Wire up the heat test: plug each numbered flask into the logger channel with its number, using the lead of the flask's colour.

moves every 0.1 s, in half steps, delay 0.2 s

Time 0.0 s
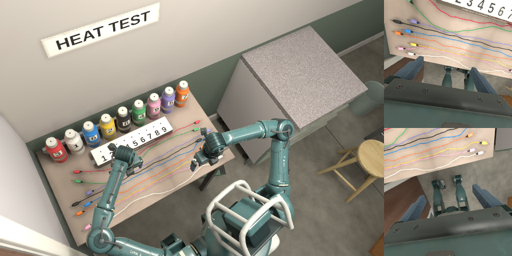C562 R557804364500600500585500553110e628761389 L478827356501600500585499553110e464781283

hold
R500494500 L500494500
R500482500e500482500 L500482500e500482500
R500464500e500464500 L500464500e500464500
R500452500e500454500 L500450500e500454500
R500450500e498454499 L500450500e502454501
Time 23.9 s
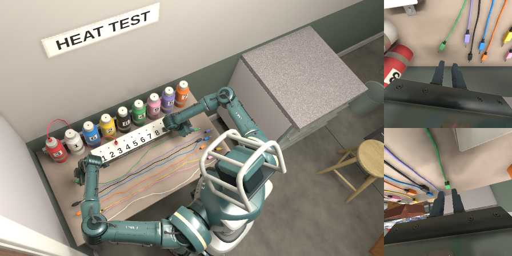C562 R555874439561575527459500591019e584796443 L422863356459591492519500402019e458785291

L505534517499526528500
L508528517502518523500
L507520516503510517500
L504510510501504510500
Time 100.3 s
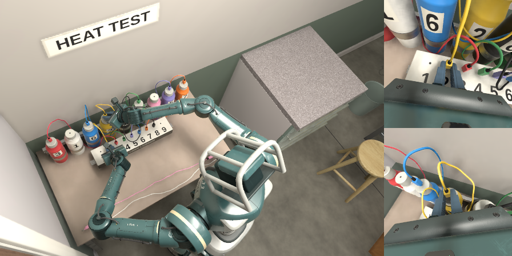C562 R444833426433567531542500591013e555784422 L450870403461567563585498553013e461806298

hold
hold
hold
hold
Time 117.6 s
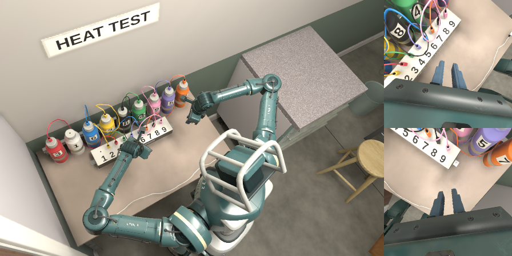C562 R546835429482598504516499599019e627771448 L493840390526588540582501443019e458784299

R564550460499470462500 L438538379476536524500e504496435
R563554459499470462500 L438542379471530531500e505496439
R560554459503468463500 L441546384471524536500e508494453
R559554460506468463500 L445548392470518540500e506496458
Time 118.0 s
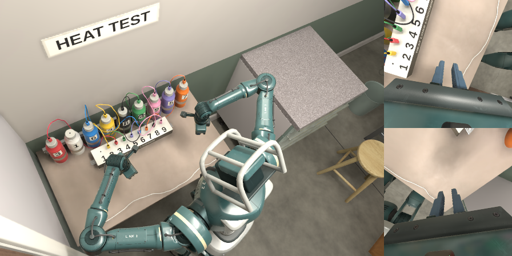C562 R560846420510599502493499600019e622771449 L481847365523596519562501422019e458783282

R559554460508468465500 L451548397470512543500e506502466
R556554460511468465500 L451546403471506545500e506506477
R557558459512470463500 L455548410471504545500e503510489
R554558459513472465500 L458548416471502545500
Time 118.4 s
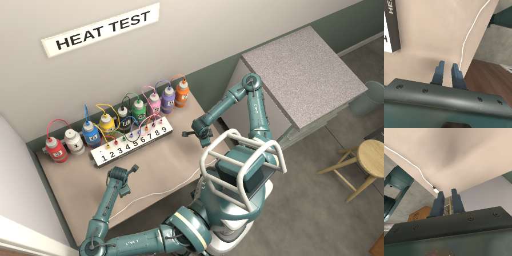C562 R573858411534593512470499595019e608774449 L470857342495600497552500415019e460783273

R549554464515476469500 L463546422472498546500
R543548470513480473500 L466546427474498545500
R533536477512486480500 L471542439477498539500
R524526482509490486500 L475536451480496534500
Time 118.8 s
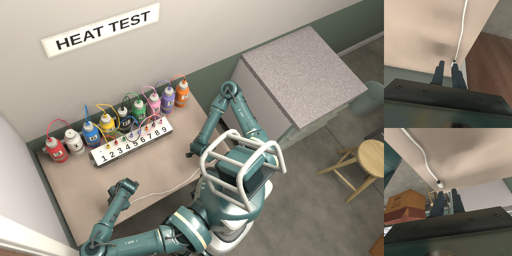C562 R584870403552580530451499587019e587785445 L461867325463590478552500415019e460786271

R513514490 L482528464484496524500
L489520477488496517500
L495512489
L499504496499498504500
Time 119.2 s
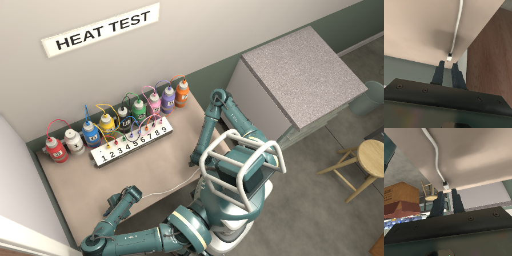C562 R588874400556574537446499584019e577793440 L457874315445576465554500416019e459792276

hold
hold
hold
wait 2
L501498501
